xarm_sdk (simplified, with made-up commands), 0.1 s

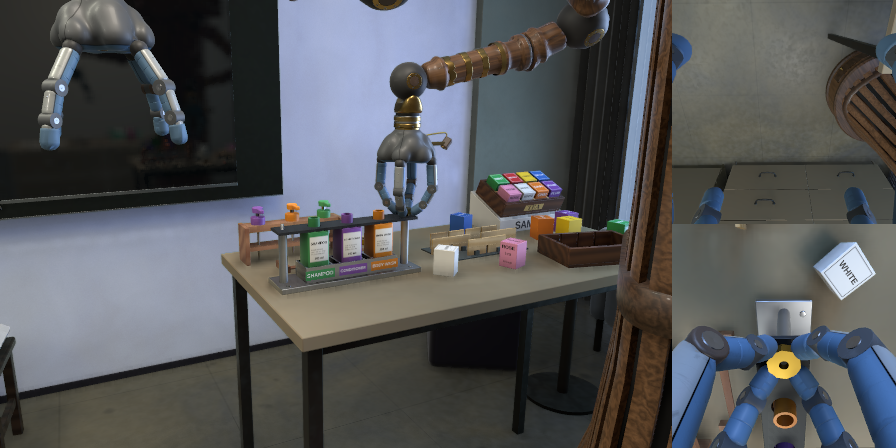R 443 -364 147, 0 0 -100, -13 99 0, 23, tips 0 -22 178, 22 0 178, 0 21 178, -21 0 178. L 651 265 359, 0 0 -100, 13 -99 0, 195, tips 0 110 179, 110 0 179, 0 -110 179, -110 0 179. Base. Camera -4 834 418, 45 -86 -24, -89 -46 0
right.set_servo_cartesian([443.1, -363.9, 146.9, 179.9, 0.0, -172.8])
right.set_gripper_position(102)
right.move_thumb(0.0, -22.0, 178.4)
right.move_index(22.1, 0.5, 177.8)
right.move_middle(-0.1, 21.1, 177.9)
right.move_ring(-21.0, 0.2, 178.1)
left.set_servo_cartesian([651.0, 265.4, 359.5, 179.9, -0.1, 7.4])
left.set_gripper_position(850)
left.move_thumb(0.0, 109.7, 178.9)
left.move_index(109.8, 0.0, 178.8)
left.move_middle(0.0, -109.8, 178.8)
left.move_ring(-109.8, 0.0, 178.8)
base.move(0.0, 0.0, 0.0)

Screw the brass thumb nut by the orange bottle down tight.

right.set_servo_cartesian([440.9, -364.1, 145.9, 179.8, -0.2, -192.1])
right.set_gripper_position(37)
right.move_thumb(0.0, -1.1, 166.1)
right.move_index(-6.0, -1.2, 160.7)
right.move_middle(1.3, -7.9, 159.9)
right.move_ring(8.3, -0.4, 159.2)
left.set_servo_cartesian([650.7, 265.2, 359.7, 179.8, -0.1, 7.4])
